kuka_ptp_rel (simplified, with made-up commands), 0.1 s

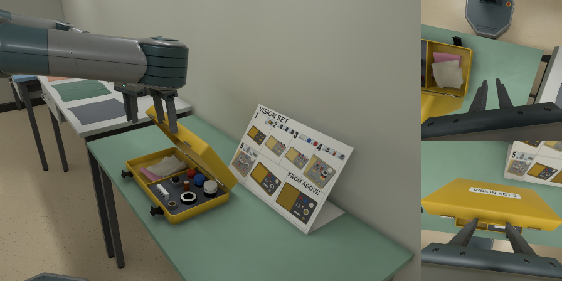R joints 83 39 -95 110 -104 81 -106, 591 -177 257, 11 0 -99, -3 -100 0, 80. L joints 72 30 -91 98 73 -82 -92, 588 126 167, 0 0 -100, -31 95 0, 24. Torso joints 909. Base. Camera 107 -1097 743, 52 71 -47, 81 -58 1

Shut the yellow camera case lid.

R: GRIP(75.9)
